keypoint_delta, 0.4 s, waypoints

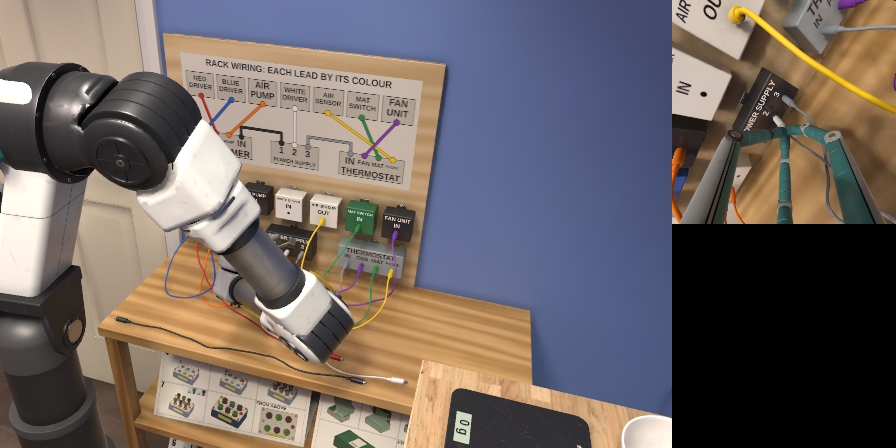R -108 794 1193, 22 56 80, -15 83 -54, 0, tips 0 0 199, 5 5 201, -5 5 201. Base. Camera 1629, 2 50 87, 100 -4 0

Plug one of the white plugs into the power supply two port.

R505497511509449534491551468t500529485i461476476m539475475 B500500500
